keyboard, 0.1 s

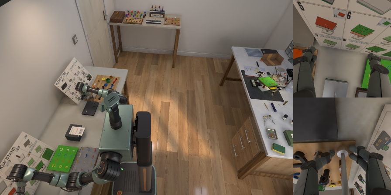R -600 1357 1194, 0 96 30, -99 -4 12, 35, tips 0 -27 145, 12 25 146, -12 26 147. L -782 1235 338, -29 96 0, 1 0 100, 126, tips 0 75 145, 12 -74 147, -12 -74 147. Base. Camera 1384, 0 75 66, 100 0 0

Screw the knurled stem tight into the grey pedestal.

R> r2 x16 thumb 0 7 0 index 0 -7 0 middle 0 -7 0
